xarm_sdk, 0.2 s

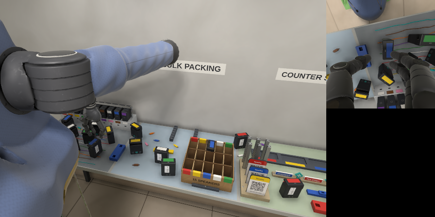R 590 -60 167, -1 0 -100, 47 88 0, 50, tips 0 -37 177, 15 36 179, -15 36 178. Base. Camera -378 -494 923, 86 4 -51, 4 -100 -1
arm.set_servo_cartesian([589.9, -60.3, 167.1, 180.0, -0.5, 152.0])
arm.set_gripper_position(280)
arm.move_thumb(0.0, -37.1, 176.7)
arm.move_index(15.2, 35.6, 178.6)
arm.move_middle(-15.2, 35.6, 178.5)
base.move(0.0, 0.0, 0.0)

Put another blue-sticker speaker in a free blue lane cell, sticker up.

arm.set_servo_cartesian([589.6, -36.2, 167.9, 179.5, -0.6, 151.9])
arm.set_gripper_position(283)
arm.move_thumb(0.0, -38.1, 176.7)
arm.move_index(15.2, 35.7, 178.5)
arm.move_middle(-15.2, 36.6, 178.4)
